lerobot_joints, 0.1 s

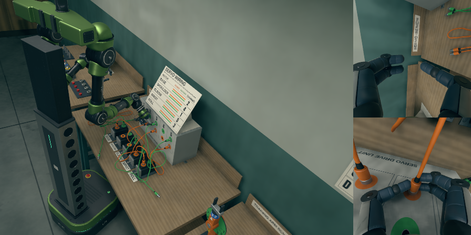R joints -4 -16 104 -51 -85 -74, 401 -307 123, 22 -17 -96, 7 99 -16, 9, tips 0 -10 126, 12 18 129, -12 16 132. L joints 6 -17 132 18 -97 -33, 467 147 322, 74 -51 -44, -41 19 -89, 30, tips 0 24 130, 12 -23 130, -12 -23 131. Torso joints 824. Base. Camera -804 -1290 1359, 69 42 -59, 59 -80 11
{"right_j1.pos": -4.4, "right_j2.pos": -15.7, "right_j3.pos": 104.0, "right_j4.pos": -50.6, "right_j5.pos": -84.9, "right_j6.pos": -74.5, "right_grip.pos": 8, "right_thumb_x.pos": 0.0, "right_thumb_y.pos": -9.5, "right_thumb_z.pos": 125.8, "right_index_x.pos": 11.5, "right_index_y.pos": 17.8, "right_index_z.pos": 129.1, "right_middle_x.pos": -11.5, "right_middle_y.pos": 16.3, "right_middle_z.pos": 132.0, "left_j1.pos": 6.1, "left_j2.pos": -17.4, "left_j3.pos": 131.9, "left_j4.pos": 17.7, "left_j5.pos": -97.5, "left_j6.pos": -32.9, "left_grip.pos": 24, "left_thumb_x.pos": 0.0, "left_thumb_y.pos": 24.3, "left_thumb_z.pos": 129.8, "left_index_x.pos": 11.5, "left_index_y.pos": -22.7, "left_index_z.pos": 130.4, "left_middle_x.pos": -11.5, "left_middle_y.pos": -23.0, "left_middle_z.pos": 130.5, "t1.pos": 824.0, "forward.pos": 0.0, "left.pos": 0.0, "turn_left.pos": 0.0}

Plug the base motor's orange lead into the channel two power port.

{"right_j1.pos": -4.3, "right_j2.pos": -15.7, "right_j3.pos": 103.8, "right_j4.pos": -50.6, "right_j5.pos": -84.7, "right_j6.pos": -74.5, "right_grip.pos": 3, "right_thumb_x.pos": 0.0, "right_thumb_y.pos": -14.0, "right_thumb_z.pos": 126.4, "right_index_x.pos": 11.5, "right_index_y.pos": 17.3, "right_index_z.pos": 128.6, "right_middle_x.pos": -11.5, "right_middle_y.pos": 14.3, "right_middle_z.pos": 128.5, "left_j1.pos": 6.1, "left_j2.pos": -17.4, "left_j3.pos": 132.0, "left_j4.pos": 17.7, "left_j5.pos": -97.5, "left_j6.pos": -32.9, "left_grip.pos": 24, "left_thumb_x.pos": 0.0, "left_thumb_y.pos": 24.1, "left_thumb_z.pos": 129.7, "left_index_x.pos": 11.5, "left_index_y.pos": -22.6, "left_index_z.pos": 130.5, "left_middle_x.pos": -11.5, "left_middle_y.pos": -22.9, "left_middle_z.pos": 130.6, "t1.pos": 823.9, "forward.pos": -0.1, "left.pos": 0.1, "turn_left.pos": 0.0}
